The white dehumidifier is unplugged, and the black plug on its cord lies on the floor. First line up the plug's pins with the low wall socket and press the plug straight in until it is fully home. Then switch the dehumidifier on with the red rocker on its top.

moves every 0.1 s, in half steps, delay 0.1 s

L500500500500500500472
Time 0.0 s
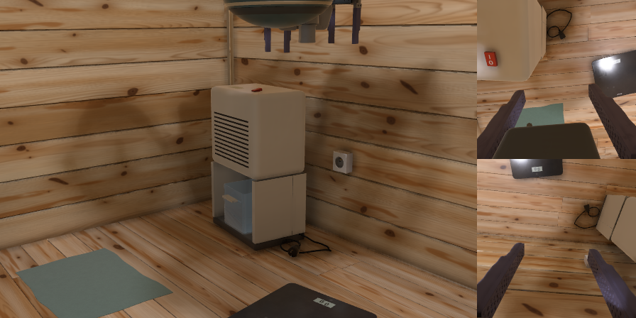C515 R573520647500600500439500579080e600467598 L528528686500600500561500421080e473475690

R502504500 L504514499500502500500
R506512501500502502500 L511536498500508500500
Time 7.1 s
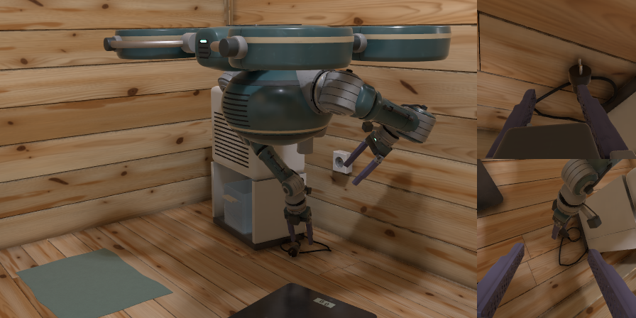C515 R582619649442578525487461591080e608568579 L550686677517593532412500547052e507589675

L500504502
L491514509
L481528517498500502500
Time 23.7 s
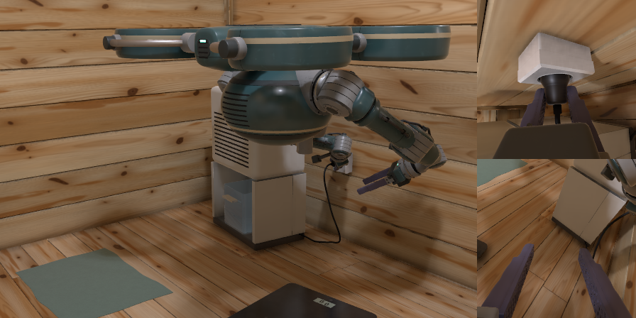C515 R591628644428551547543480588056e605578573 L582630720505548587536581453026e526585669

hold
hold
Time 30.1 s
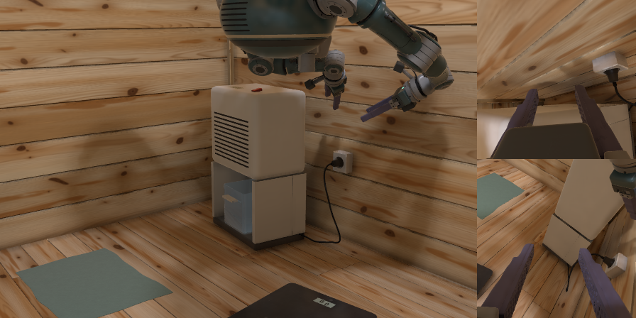C515 R591573644428551547543479588056e605523573 L575570707511563577541568439046e514532674

L487464508456500483500
L483456505447498479500
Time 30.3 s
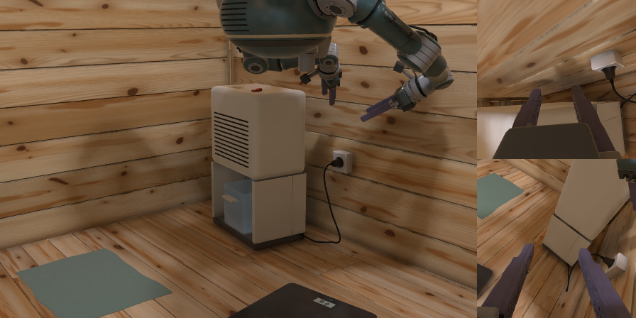C515 R591573644428551547543479588056e605523573 L573567708515572568544557431029e510531677

L466454509443498479500
L439456512444496481500
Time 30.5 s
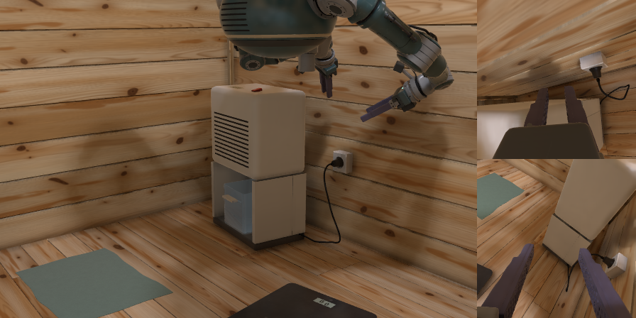C515 R591573644428551547543479588056e605523573 L571562708520582554548540422011e505528680

L418458517448496484500
L398462520455496489500
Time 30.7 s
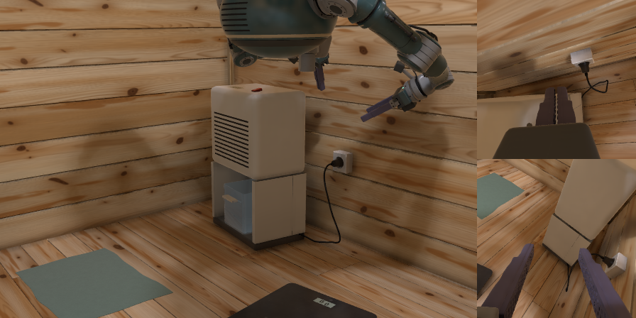C515 R591573645428551547543479588056e605523573 L563558710524589540551523417002e497525684

R500500500 L385466524461496492500
L378472525469498493500
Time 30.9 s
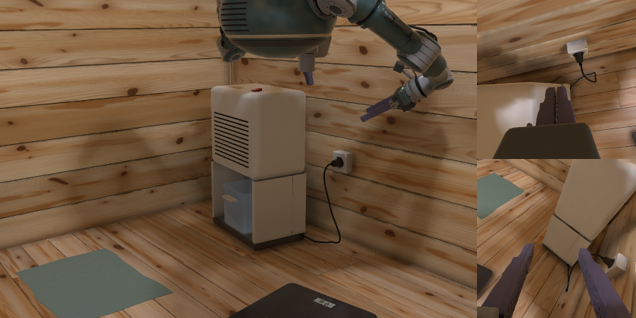C515 R591573645428551547543479588056e605523573 L556555712526591531552513416002e492523685

L380478525474498496500
L393482523482498497500
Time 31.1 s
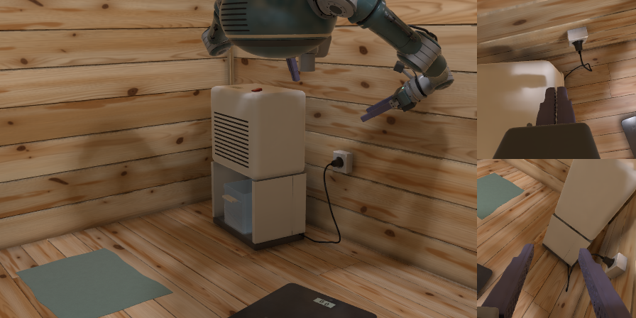C515 R591573645428551547543479588056e605523573 L541552715529594520553502415002e475516685

L405486523488498498500
L415494523
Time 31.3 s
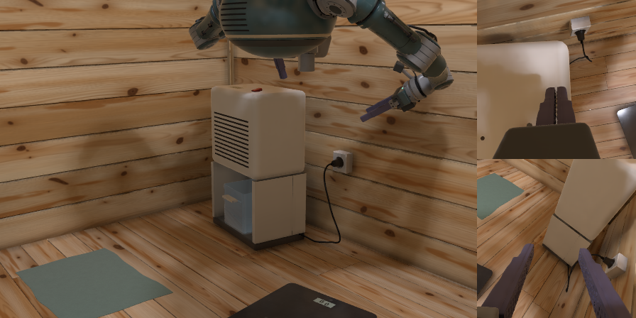C515 R591573645428551547543479588056e605523573 L534551716530594517553498415002e471513684

L420502521
L430512517
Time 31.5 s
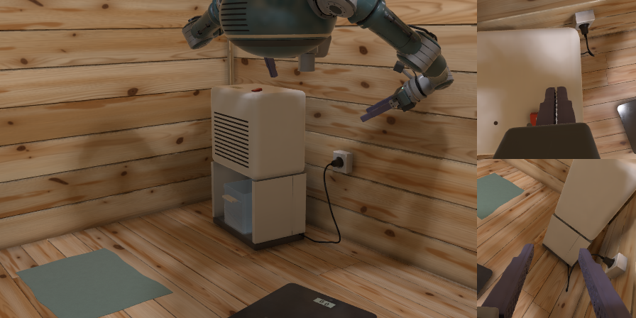C515 R591573645428551547543479588056e605523573 L526550719530594515553497415002e466513681

L443522513
L468530507
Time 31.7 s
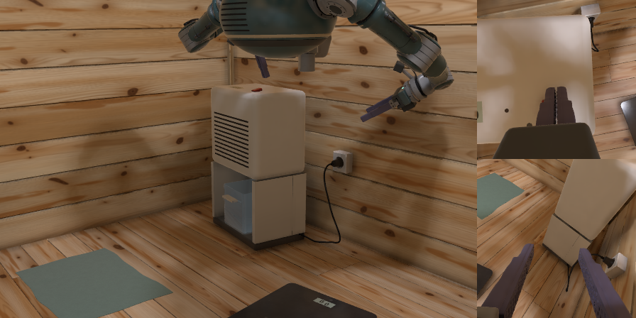C515 R591573644428551547543479588056e605523573 L519552720530594515553497415002e463516676

L487532504
L498530502
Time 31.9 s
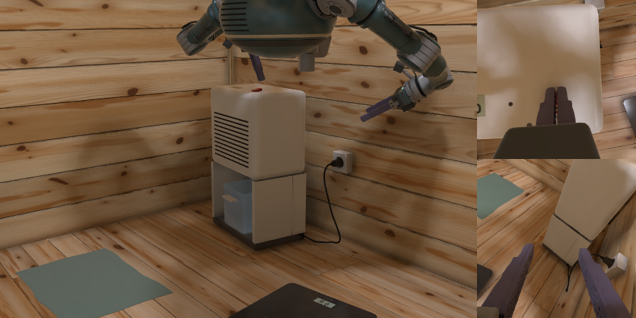C515 R591573644428551547543479588056e605523573 L517555721530594515553497415002e462518675

L500526500
L500520500
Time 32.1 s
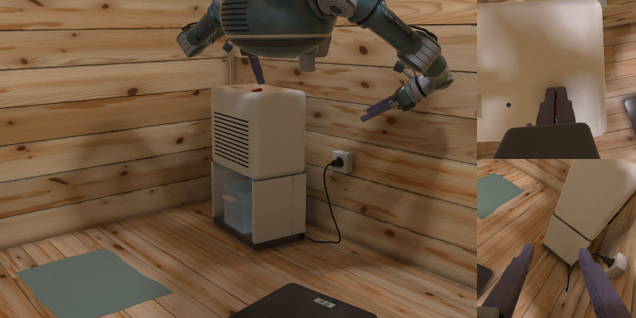C515 R591573645428551547543479588056e605523573 L517557721530594515553497415002e462519674

L500516500
L500512500
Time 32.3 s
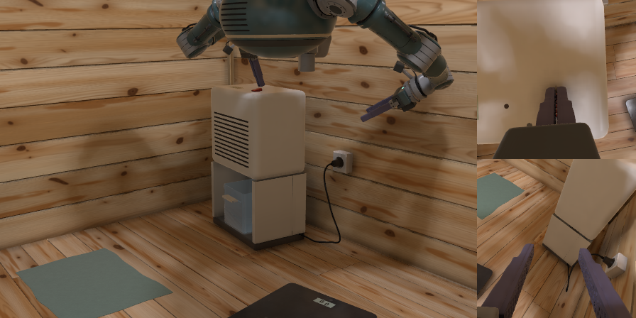C515 R591573644428551547543479588056e605523573 L517559721530594515553497416002e462519674

L500510500
L500512498
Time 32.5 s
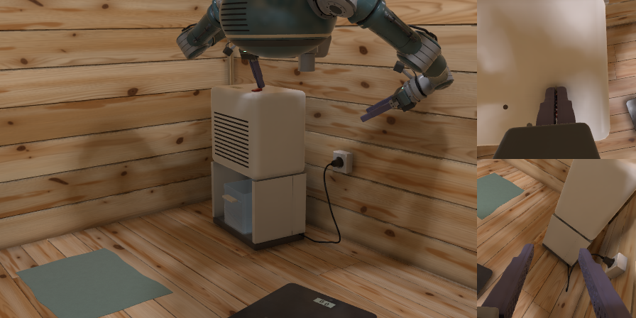C515 R591573645428551547543479588056e605523573 L517559721530594516553497416001e462520674

L500514498
L498514498498500502500
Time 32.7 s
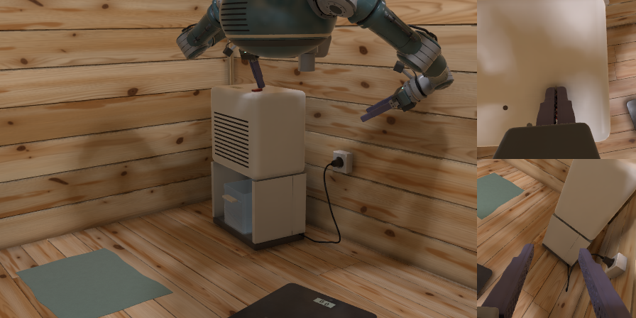C515 R591573645428551547543479588056e605523573 L517560721530594516553497416002e462520673

hold
hold
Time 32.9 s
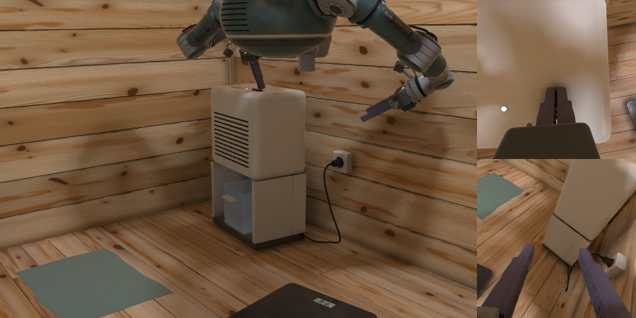C515 R591573645428551547543479588056e605523573 L517560721530594515553497415001e462520674

hold
L498490498500500502540
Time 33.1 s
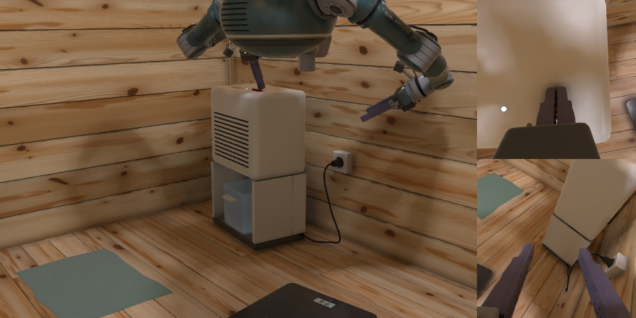C515 R591573645428551547543479588056e605523573 L517560721530594515553497415001e462520674

L496470497500500502540
L496442497500500500540
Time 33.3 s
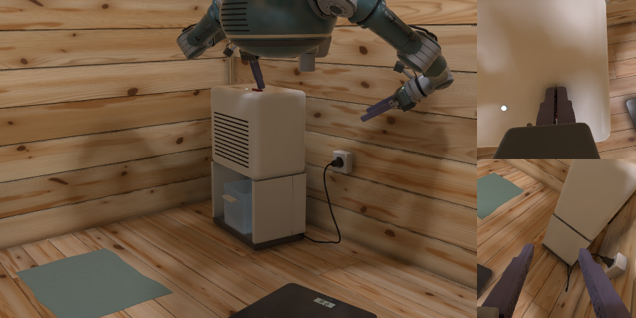C515 R591573644428551547543479588056e605523573 L517558721529594515553497415002e462519674

L494426499500500500540
L492420499500500500540
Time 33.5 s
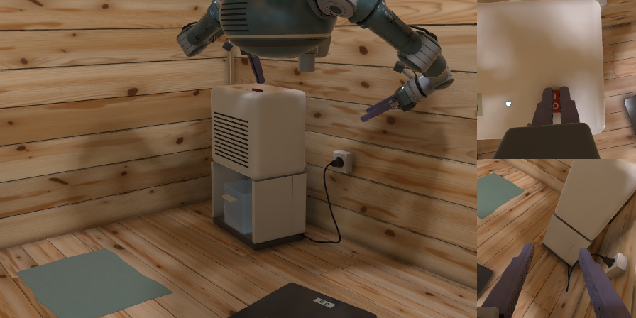C515 R591573644428551547543479588056e605523573 L517552720529594515553497415017e462517676

L488424496500500500533e493460517
L491438494e492462513
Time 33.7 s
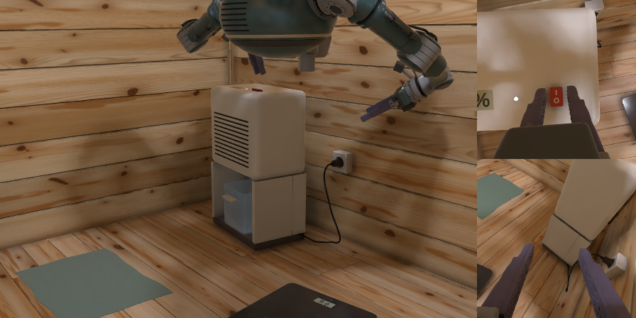C515 R591573645428551547543479588056e605523573 L516546720529594515553497416030e462515677

L493454495
L496476497
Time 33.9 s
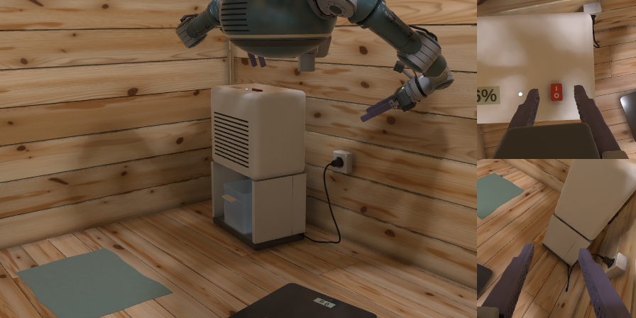C515 R591573645428551547543479588056e605523573 L515539720529594515553497415050e461510679

hold
hold
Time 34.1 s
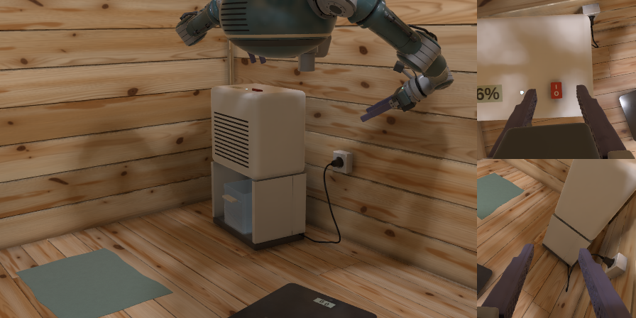C515 R591573645428551547543479588056e605523573 L515538720529594515553497415050e461510679

L500500500
hold
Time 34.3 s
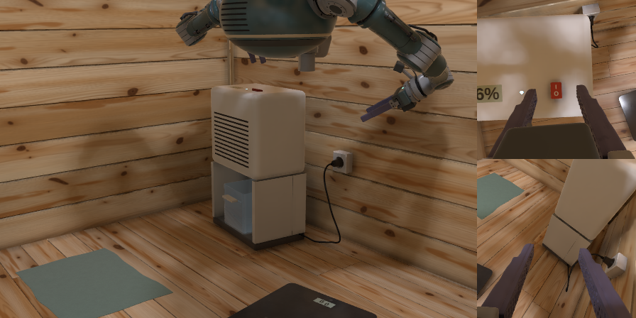C515 R591573644428551547543479588056e605523573 L515538720529594515553497415050e461510679

hold
hold
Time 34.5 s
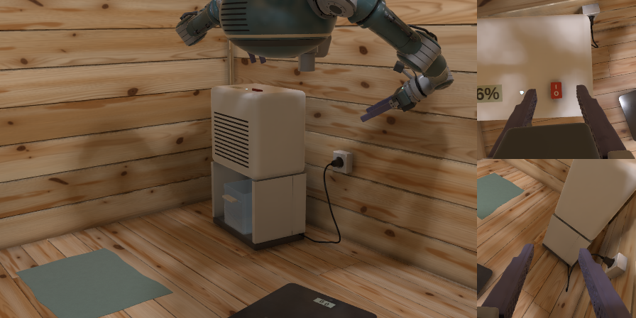C515 R591573645428551547543479588056e605523573 L515538720529594515553497415050e461510679

hold
hold
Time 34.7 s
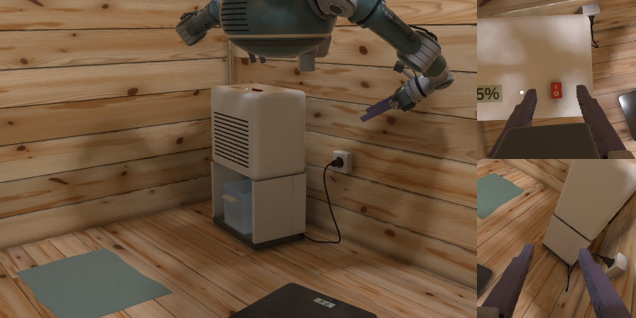C515 R591573645428551547543479588056e605523573 L515538720529594515553497415050e461510679

hold
hold
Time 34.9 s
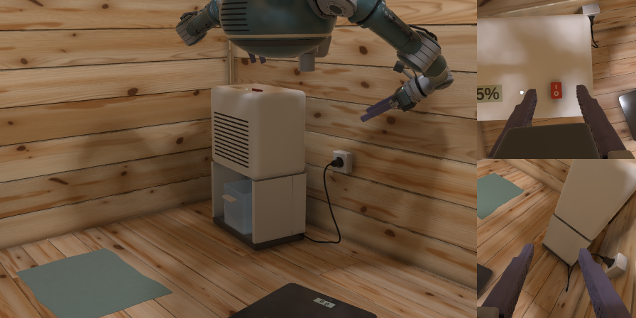C515 R591573645428551547543479588056e605523573 L515538720529594515553497415050e461510679

hold
hold
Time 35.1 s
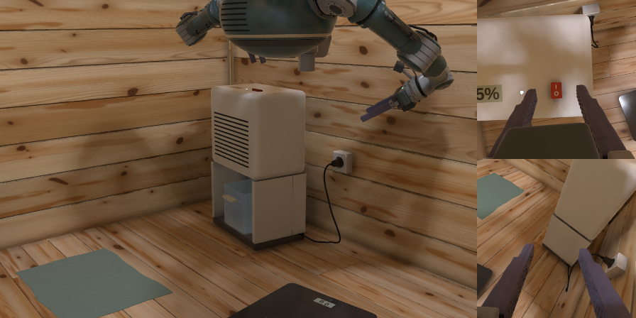C515 R591573645428551547543479588056e605523573 L515538720529594515553497415050e461510679

hold
hold
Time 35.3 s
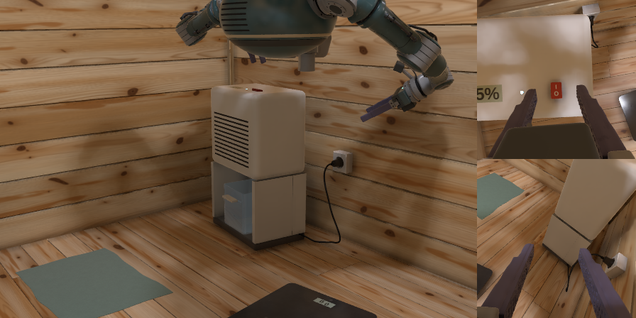C515 R591573645428551547543479588056e605523573 L515538720529594515553497415050e461510679

hold
hold
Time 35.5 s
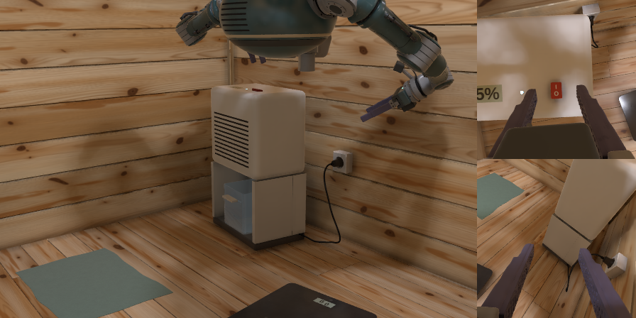C515 R591573645428551547543479588056e605523573 L515538720529594515553497415050e461510679

done
